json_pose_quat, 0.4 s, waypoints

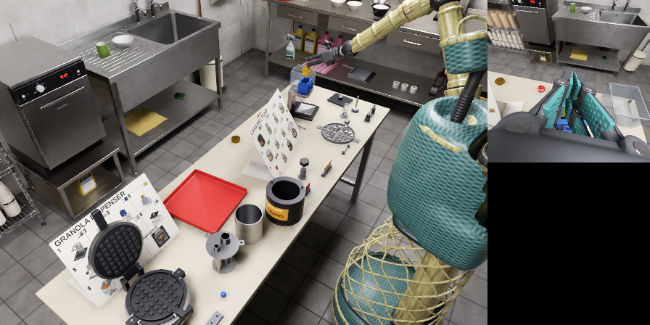R 916 -240 1157, 81 36 -47, 29 -93 -21, 2. Base. Camera -278 1268 2077, 57 -49 -66, -66 -75 -1
{"arm": {"position": [0.916, -0.240, 1.157], "rotation": [0.169, -0.853, -0.076, -0.487], "gripper": 0.002}, "base": [0.000, 0.000, 0.000]}

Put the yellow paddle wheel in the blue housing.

{"arm": {"position": [0.925, -0.269, 1.133], "rotation": [0.115, -0.827, -0.167, -0.525], "gripper": 0.000}, "base": [0.000, 0.000, -0.001]}
